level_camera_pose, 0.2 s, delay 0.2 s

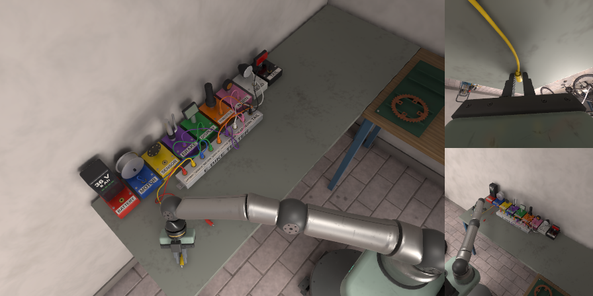R -219 1102 203, 1 85 -53, 100 0 1, 15. Camera 1117, -6 86 50, 100 7 0
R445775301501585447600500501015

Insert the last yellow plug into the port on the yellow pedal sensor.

R446774301501586448600500502000
